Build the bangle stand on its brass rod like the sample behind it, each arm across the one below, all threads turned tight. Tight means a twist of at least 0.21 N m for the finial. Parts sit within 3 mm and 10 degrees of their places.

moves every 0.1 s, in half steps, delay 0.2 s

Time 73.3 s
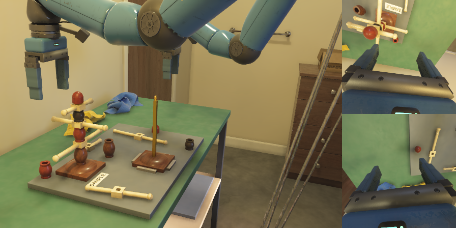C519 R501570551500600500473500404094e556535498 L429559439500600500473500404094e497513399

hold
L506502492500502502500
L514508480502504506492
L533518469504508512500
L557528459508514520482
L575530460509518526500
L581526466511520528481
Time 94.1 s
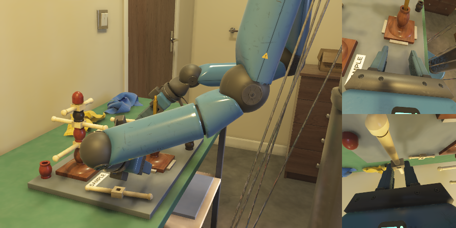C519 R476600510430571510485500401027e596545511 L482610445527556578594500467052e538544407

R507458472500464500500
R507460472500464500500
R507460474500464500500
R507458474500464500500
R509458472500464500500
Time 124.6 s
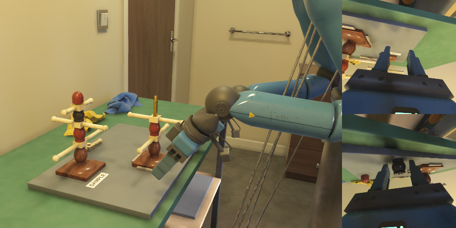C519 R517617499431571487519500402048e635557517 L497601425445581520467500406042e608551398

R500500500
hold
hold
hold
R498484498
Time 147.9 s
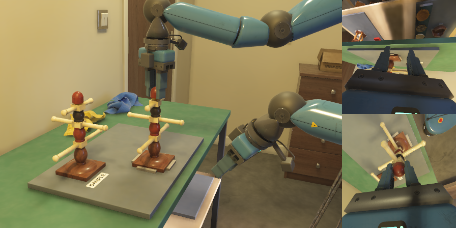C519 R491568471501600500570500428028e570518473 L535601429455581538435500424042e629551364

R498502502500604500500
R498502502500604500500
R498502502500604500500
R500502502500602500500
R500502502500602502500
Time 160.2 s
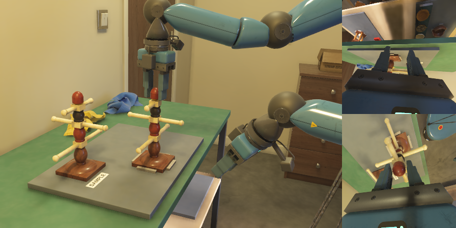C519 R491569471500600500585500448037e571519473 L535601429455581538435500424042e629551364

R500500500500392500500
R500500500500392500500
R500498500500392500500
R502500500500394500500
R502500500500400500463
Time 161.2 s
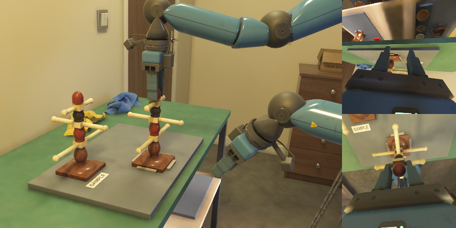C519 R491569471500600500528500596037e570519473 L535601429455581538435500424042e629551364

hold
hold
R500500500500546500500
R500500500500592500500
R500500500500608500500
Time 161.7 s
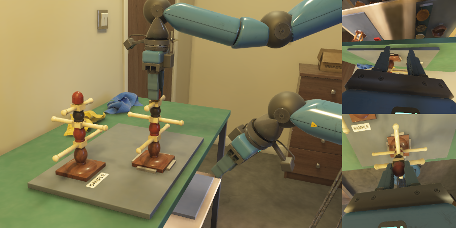C519 R491569471500600500527500596028e570519473 L535601429455581538435500424042e629551364

R500500500500608500500
R500500500500608500500
R500500500500608500500
R500500500500608500500
R500500500500608500500
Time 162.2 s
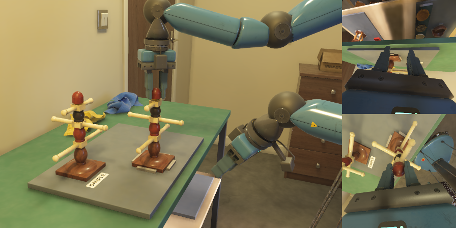C519 R491569471500600500597500524028e570519473 L535601429455581538435500424042e629551364

R500500500500608500500
R500500500500610500500
R500500500500610500500
R500500500500608500500
R500500500500608500500
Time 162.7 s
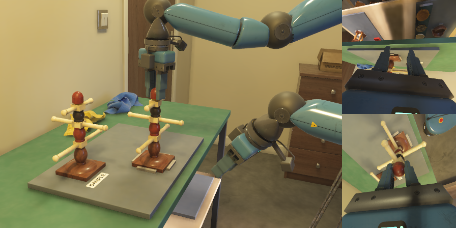C519 R491569471500600500570500429028e571519473 L535601429455581538435500424042e629551364

R500500500500608500500
R500500500500608500500
R500500500500608500500
R500500500500610500500
R500500500500610500500
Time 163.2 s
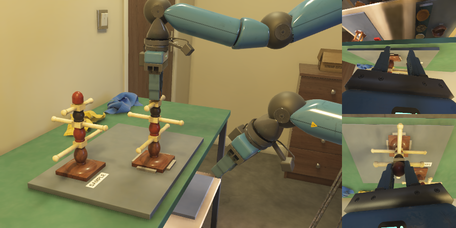C519 R491569471500600500476500403028e571519473 L535601429455581538435500424042e629551364

R500500500500608500500
R500500500500608500500
R500500500500608500500
R500500500500608500500
R500500500500610500500
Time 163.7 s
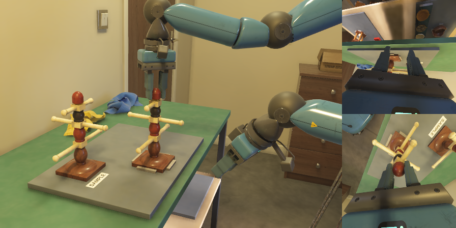C519 R491569471500600500404500471028e570519473 L535601429455581538435500424042e629551364

R500500500500610500500
R500500500500608500500
R500500500500608500500
R500500500500608502500
R500500500500600502510
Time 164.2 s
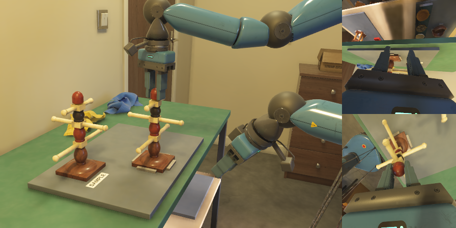C519 R491569471500600500419500559028e570519473 L535601429455581538435500424042e629551364

R500500500500564500509
hold
hold
hold
hold
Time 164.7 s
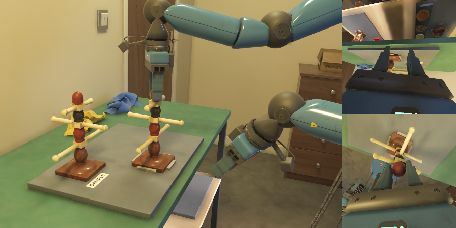C519 R491569471500600500476500597038e570519473 L535601429455581538435500424042e629551364

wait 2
R500500500500456500500
R500500500500410500500
R500498500500392500500
R500498500500392500500
R500500500500392500500
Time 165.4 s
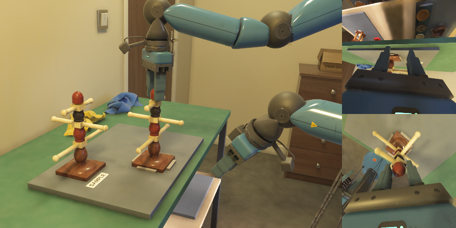C519 R491569471500600500454500589037e570519473 L535601429455581538435500424042e629551364

R500500500500392500500
R500500500500392500500
R500500500500392500500
R502500500500392500500
R502498500500394500500
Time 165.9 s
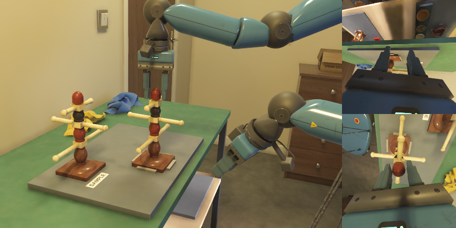C519 R491569471500600500400500497037e570519473 L535601429455581538435500424042e629551364

R500498500500392500500
R500500500500392500500
R500500500500392500500
R500500500500392498500
R500500500500392500500
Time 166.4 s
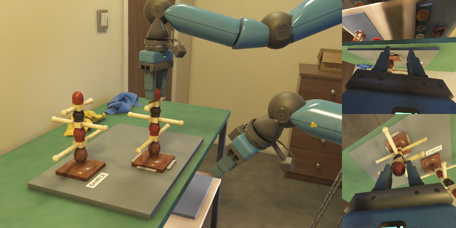C519 R491569471500600500451500413037e571519473 L535601429455581538435500424042e629551364

R500498500500392500500
R502500500500392500500
R500498500500392500500
R500500500500394500500
R500500500500394500500
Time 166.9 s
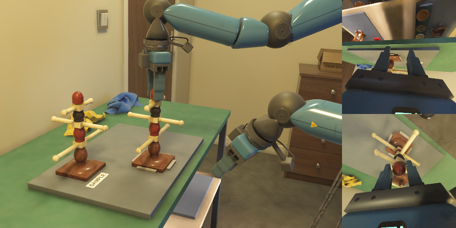C519 R491569471500600500549500413037e570519473 L535601429455581538435500424042e629551364

R500500500500392500500
R500498500500392500500
R500498500500392502500
R500500500500392502500
R502500500500392500500
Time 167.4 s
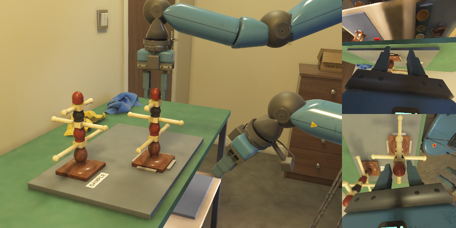C519 R491569471500600500599500486037e570518473 L535601429455581538435500424042e629551364

R500500500502392500500
R500500500500392500500
R500500498500400500463
R500498500500434500500
R500498500500470500500
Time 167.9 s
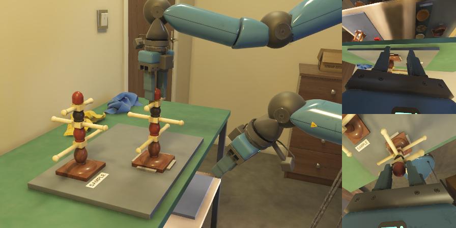C519 R491569471500600500555500583037e570519473 L535601429455581538435500424042e629551364

hold
hold
hold
hold
R500500500500546500500
R500500500500592500500
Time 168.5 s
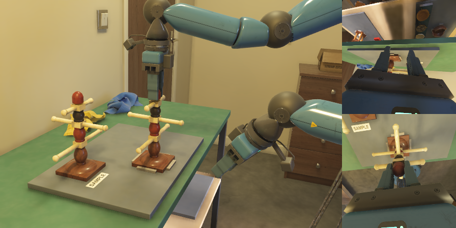C519 R491569471500600500527500596028e570519473 L535601429455581538435500424042e629551364

R500500500500608500500
R500500498500608500500
R500500498500608500500
R500500498500608500500
R500500500500608500500
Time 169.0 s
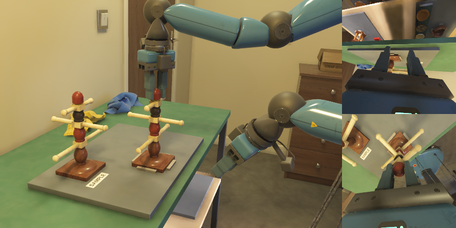C519 R491569471500600500585500552028e570519473 L535601429455581538435500424042e629551364

R500500500500608500500
R500500500500608500500
R500500500500608500500
R500500500500610500500
R500500500500610500500
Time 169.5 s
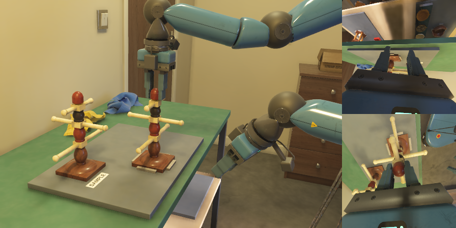C519 R491569471500600500593500463028e570519473 L535601429455581538435500424042e629551364

R500500500500608500500
R500500498500608500500
R498500498500608500500
R498500500500608500500
R500500500500610500500
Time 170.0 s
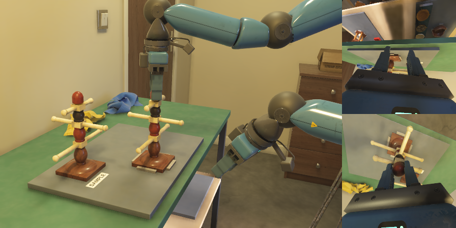C519 R491569471500600500506500400028e571519473 L535601429455581538435500424042e629551364

R500500500500608502500
R500500500500608502500
R498500500500608500500
R498500500500608500500
R500500500500610502500
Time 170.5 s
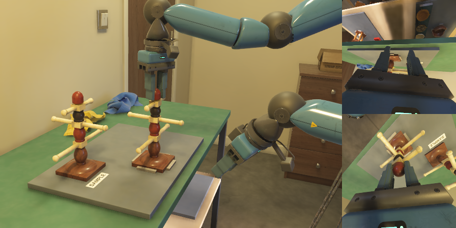C519 R491569471500600500418500443028e571519473 L535601429455581538435500424042e629551364

R500500500500610502500
R500500500500608500500
R500500500500608500500
R500500500500608500500
R500500500500608500500
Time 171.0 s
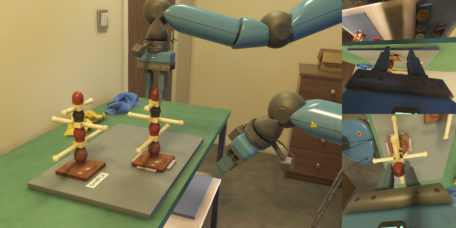C519 R491569471500600500409500541028e570519473 L534601429455581538435500424042e629551364

R500500500500602500510
R500500500500564500509
hold
hold
hold
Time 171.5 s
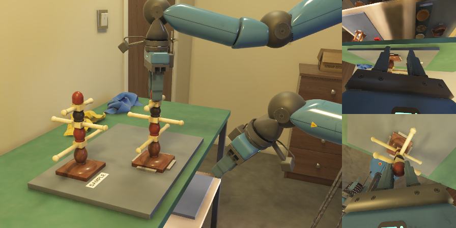C519 R491569471500600500474500597028e570519473 L535601429455581538435500424042e629551364

hold
hold
hold
R502500500500454500500
R500500500500408500500
R500500500500392500500
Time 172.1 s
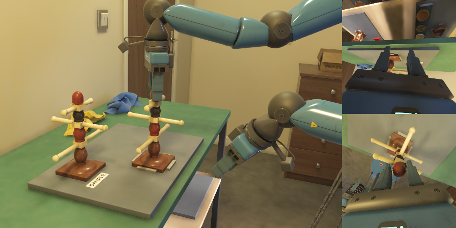C519 R491569471500600500471500596037e570519473 L535601429455581538435500424042e629551364

R500498500500392500500
R502498500500390500500
R500498500500390500500
R500500500500390500500
R500500500500390500500
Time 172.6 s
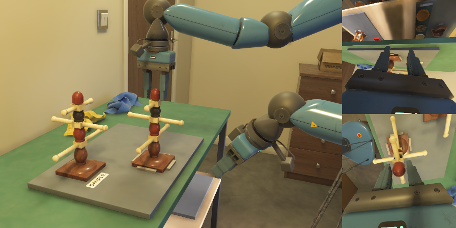C519 R491569471500600500403500525037e570519473 L535601429455581538435500424042e629551364

R500500500500392500500
R500500500500392500500
R500500500500390500500
R502500500500390500500
R502498500500390500500
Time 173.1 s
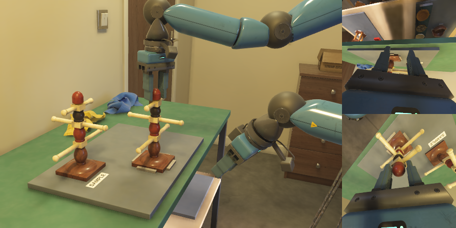C519 R491569471500600500429500430037e570519473 L535601429455581538435500424042e629551364

R500498500500390500500
R500500500500392500500
R500500500500392500500
R500500500500390500500
R500498500500390500500
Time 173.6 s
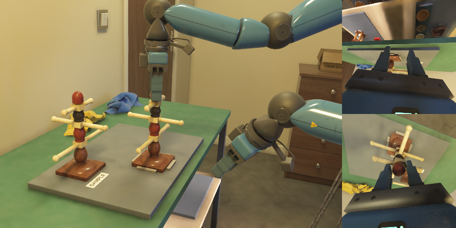C519 R491569471500600500524500403037e571519473 L535601429455581538435500424042e629551364

R500500500500390500500
R500500500502396500463
R500500500502432500500
R502498498500472500500
hold
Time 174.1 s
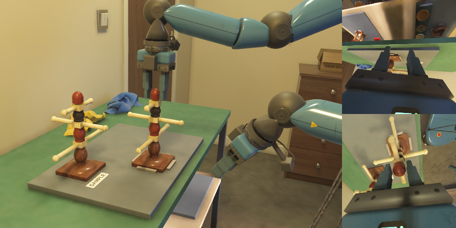C519 R491569471500600500592500461037e570519473 L535601429455581538435500424042e629551364

R500500500500498500500
hold
hold
hold
hold
hold
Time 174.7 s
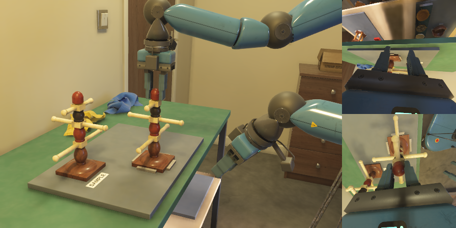C519 R491569471500600500596500473028e571519473 L535601429455581538435500424042e629551364

hold
R500500502
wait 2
R500500502500544500500
R500500502500586500500
R500500502500600500500
R500500500500602500500
R500500500500602500500
R500500500500602500500
